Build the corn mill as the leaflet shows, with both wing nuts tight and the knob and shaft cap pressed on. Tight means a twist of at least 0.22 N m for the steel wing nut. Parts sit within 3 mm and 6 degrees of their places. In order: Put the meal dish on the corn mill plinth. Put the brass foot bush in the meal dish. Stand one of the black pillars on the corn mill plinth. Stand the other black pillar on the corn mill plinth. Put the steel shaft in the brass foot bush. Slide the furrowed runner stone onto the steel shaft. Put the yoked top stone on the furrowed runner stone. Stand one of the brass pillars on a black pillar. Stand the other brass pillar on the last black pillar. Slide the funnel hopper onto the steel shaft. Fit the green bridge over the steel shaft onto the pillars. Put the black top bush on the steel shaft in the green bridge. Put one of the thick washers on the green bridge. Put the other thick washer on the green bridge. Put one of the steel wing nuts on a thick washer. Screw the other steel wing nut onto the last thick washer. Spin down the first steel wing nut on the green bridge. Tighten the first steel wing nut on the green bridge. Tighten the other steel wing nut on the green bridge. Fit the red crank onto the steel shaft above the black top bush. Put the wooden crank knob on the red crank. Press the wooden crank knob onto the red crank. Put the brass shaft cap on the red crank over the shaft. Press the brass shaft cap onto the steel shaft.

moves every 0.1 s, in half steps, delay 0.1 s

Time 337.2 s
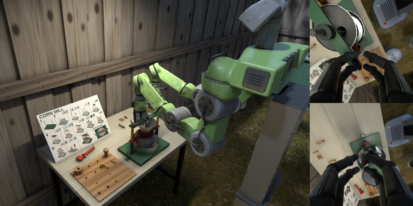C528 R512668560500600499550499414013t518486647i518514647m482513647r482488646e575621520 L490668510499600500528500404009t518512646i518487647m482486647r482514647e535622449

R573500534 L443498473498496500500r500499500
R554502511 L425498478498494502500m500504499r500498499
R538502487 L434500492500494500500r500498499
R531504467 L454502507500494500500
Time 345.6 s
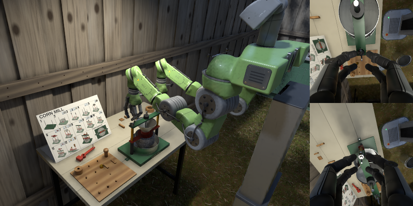C528 R520660557500600499551499414020t518482647i518518646m482518646r482482647e582618517 L481660513500600500568500427020t518518646i518482647m482482646r482518646e529611453

hold
hold
L502500498
R500500498
hold
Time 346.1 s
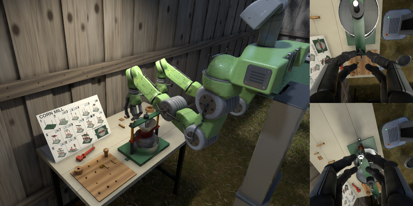C528 R520660557500600499551499414020t518482647i518518646m482518646r482482647e582619517 L481660513500600500568500427020t518518646i518482647m482482646r482518646e529611453

hold
hold
R502518498502492500500 L502508498500490500500
R502538500502484500500 L502520498500480500500
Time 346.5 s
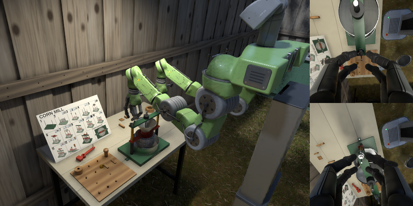C528 R519661557500600500552500414020t518482647i518518646m482518646r482482647e582619517 L481660513499600500569500427020t518518646i518482647m482482646r482518646e529611453

R502542500500488500500 L502530498502480500500
R502532500500496502500 L500530500502486500500
R502518498 L500526500500492500500
L502520498
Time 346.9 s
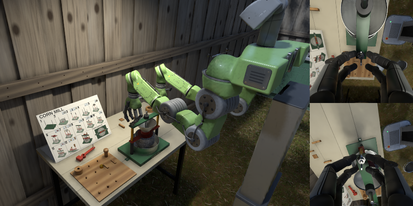C528 R519669557500600500557500418020t518482647i518518646m482518646r482482647e582623516 L480667513500600500577500437020t518518646i518482647m482482646r482518646e529614453

hold
L502502498
hold
hold
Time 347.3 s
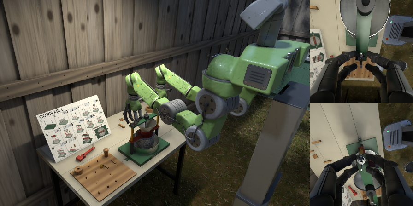C528 R519669557500600500557500418020t518482647i518518646m482518646r482482647e583624516 L480669513500600500578500437020t518518646i518482647m482482646r482518646e529615453

Rt500504500i500498500m500498500r500503500 Lt500498500i500503500m500502500r500498500
Rt500506500i500495500m500495500r500505500 Lt500496500i500505500m500504500r500496500
Lt500496500i500505500m500504500r500496500
Rt500506500i500495500m500495500r500505500 Lt500496500i500505500m500504500r500496500
Rt500506500i500495500m500495500r500505500 Lt500496500i500505500m500504500r500495500
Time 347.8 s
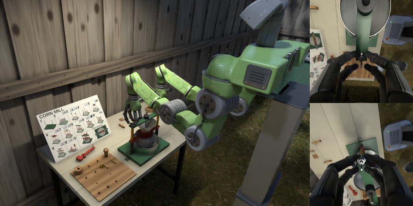C528 R519669557500600500557500418010t518487647i518514646m482514647r482486647e583624516 L480669513500600500578500437012t518514646i518487647m482486646r482515646e529615453

Rt500506500i500495500m500495500r500505500 Lt500496500i500505500m500504500
Rt500506500i500495500m500495500r500505500 Lt500496500i500505500m500505500r500495500
Rt500501499i500495500m500495500r500505500 Lt500496500i500505500m500505500r500495500
Rt500502499i500499500m500499500r500501500 Lt500496500i500501499m500505500r500495500
